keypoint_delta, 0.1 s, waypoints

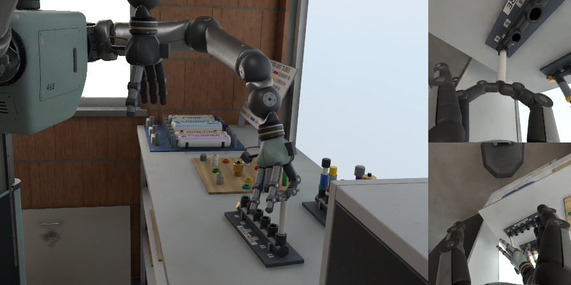R -146 211 1059, 0 100 0, 20 0 98, 126, tips 0 -75 145, 23 74 147, 0 74 147, -23 74 147. L 181 423 1047, 24 93 -29, 69 4 72, 0, tips 0 7 124, 23 -91 139, 0 -5 127, -23 -91 139. Base. Camera 573, 1 27 96, 100 -4 0

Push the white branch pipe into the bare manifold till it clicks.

R505502499500499501500499501 L500524498495503504496503504t500480488i500499499m500532474r500499499 B500500500
